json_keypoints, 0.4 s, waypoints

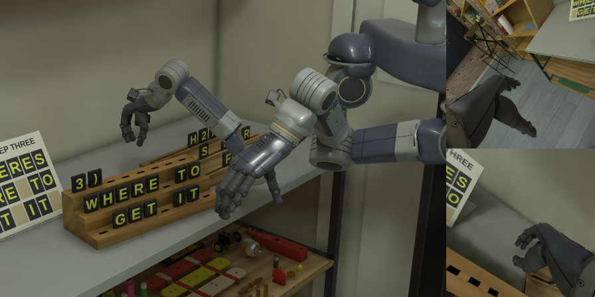R 508 -552 158, 3 -7 -100, 37 -93 8, 21, tips 15 29 124, 24 65 125, 6 65 125, -10 40 66, -22 39 60. L 505 114 261, 0 0 -100, -100 0 0, 96, tips 15 12 123, 21 -106 124, 4 -106 125, -13 -107 122, -28 -104 102. Base. Camera 1078 1220 843, -40 -85 -36, -91 42 2
{"right": {"points": [504.1, -543.8, 277.4, 500.1, -533.6, 156.2, 515.1, -571.2, 159.3], "thumb": [15.2, 29.3, 124.0], "index": [24.0, 64.7, 125.3], "middle": [6.0, 64.9, 124.9], "ring": [-9.6, 40.2, 65.6], "little": [-21.5, 39.0, 59.5]}, "left": {"points": [505.3, 114.0, 380.7, 447.0, 114.3, 260.9, 563.0, 114.2, 260.6], "thumb": [15.1, 12.0, 123.1], "index": [21.1, -105.7, 124.2], "middle": [4.0, -106.2, 125.3], "ring": [-12.5, -106.9, 121.5], "little": [-28.1, -104.4, 102.2]}, "base": [0.0, 0.0, 0.000]}

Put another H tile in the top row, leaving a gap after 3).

{"right": {"points": [399.4, -638.6, 256.9, 394.6, -628.4, 135.7, 411.1, -665.5, 138.7], "thumb": [15.3, 29.5, 124.2], "index": [23.9, 64.1, 125.3], "middle": [6.0, 65.0, 124.9], "ring": [-9.7, 40.5, 65.5], "little": [-21.3, 39.0, 59.6]}, "left": {"points": [505.3, 114.2, 380.6, 447.2, 114.4, 260.7, 563.2, 114.3, 260.5]}}
